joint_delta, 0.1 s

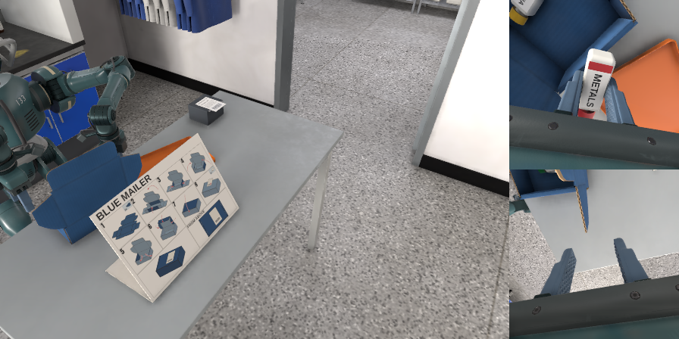R joints 121 11 -116 34 -56 107 -71, 584 -184 256, -5 1 -100, 100 3 -5, 51. L joints 113 27 -105 82 -70 89 -100, 517 134 123, 0 0 -100, -48 88 0, 28. Torso joints 253. Base. Camera 1485 -365 964, -46 60 -66, 79 61 0

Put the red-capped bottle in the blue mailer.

L487460523492495505402484 B500500500
